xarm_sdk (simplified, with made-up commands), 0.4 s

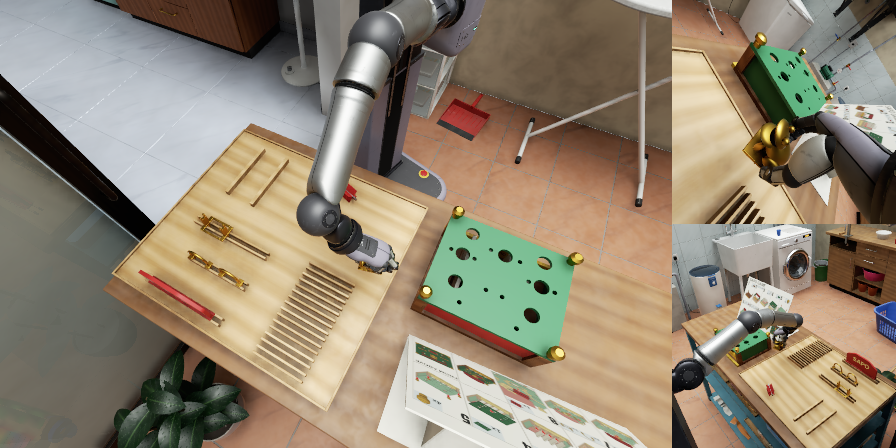R 332 -601 110, 0 0 -100, 87 49 0, 41, tips 13 11 105, 20 65 105, 5 65 105, -9 35 47. Base. Camera 472 -829 748, -35 33 -88, 72 69 -3
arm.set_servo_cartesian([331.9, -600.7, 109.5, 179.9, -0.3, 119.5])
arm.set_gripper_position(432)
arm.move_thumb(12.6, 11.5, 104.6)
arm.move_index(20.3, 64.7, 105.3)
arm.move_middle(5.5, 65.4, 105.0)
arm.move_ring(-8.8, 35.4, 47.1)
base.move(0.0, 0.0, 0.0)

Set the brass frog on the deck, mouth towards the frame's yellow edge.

arm.set_servo_cartesian([344.0, -594.9, 126.7, 179.9, -0.4, 119.0])
arm.set_gripper_position(278)
arm.move_thumb(13.9, 32.1, 100.6)
arm.move_index(19.0, 53.6, 103.3)
arm.move_middle(5.2, 54.2, 102.1)
arm.move_ring(-8.7, 35.1, 47.9)
base.move(-0.1, 0.0, 0.0)
